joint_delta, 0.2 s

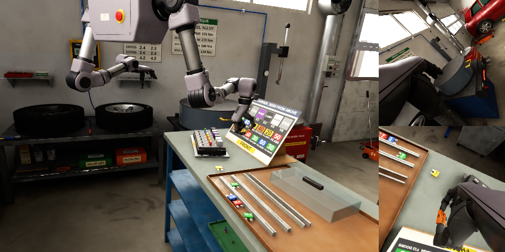R joints 1 15 98 16 -108 -129, 367 -412 149, 27 -46 -85, -61 60 -52, 14, tips 15 25 109, 23 65 110, 5 44 66, -12 42 59, -28 39 53. L joints -25 5 135 0 -45 -2, 408 287 310, 47 8 -88, -88 10 -46, 96, tips 15 12 123, 26 -105 124, 5 -106 125, -16 -106 122, -40 -102 103. Torso joints 714. Base. Camera -717 -801 508, 79 53 -29, 57 -82 5

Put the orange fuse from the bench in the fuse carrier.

R499499501499500500486t500503499i500496499m500500500r500500500l500500500 L499503500500501503500 B493538556
